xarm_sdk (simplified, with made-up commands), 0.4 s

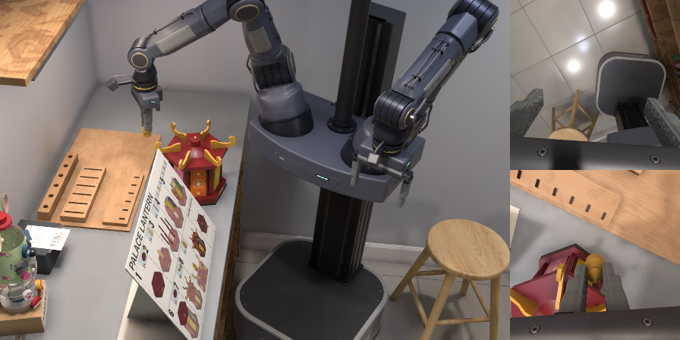R 383 -406 217, 1 0 -100, -48 -87 0, 16. L 344 284 310, 0 0 -100, 0 -100 0, 110. Base. Camera 1508 696 1292, -66 -43 -62, -58 82 5
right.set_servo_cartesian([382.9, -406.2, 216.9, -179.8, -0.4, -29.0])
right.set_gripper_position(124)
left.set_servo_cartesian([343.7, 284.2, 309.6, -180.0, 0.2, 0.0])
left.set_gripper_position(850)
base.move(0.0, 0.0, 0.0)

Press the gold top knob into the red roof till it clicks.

right.set_servo_cartesian([330.7, -322.7, 245.2, -180.0, 0.0, -29.0])
right.set_gripper_position(1)
left.set_servo_cartesian([343.6, 284.7, 309.6, -180.0, 0.1, 0.0])
base.move(0.0, -0.1, 0.0)
